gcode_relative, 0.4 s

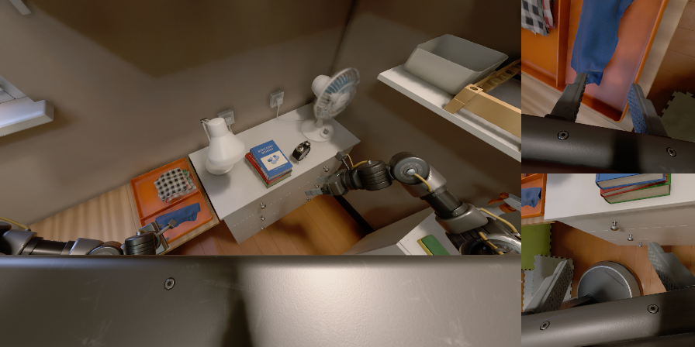R 433 -209 249, 23 60 -76, 69 -65 -30, 90. L 289 402 112, 41 24 -88, -76 -45 -47, 50. Base. Head 0 58. Camera 119 0 845, 53 0 -85, 0 -100 0

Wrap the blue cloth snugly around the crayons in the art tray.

T2 G91 G1 X-16.9 Y20.9 Z14.1 A-1.1 B1.9 C0.0 S79.9
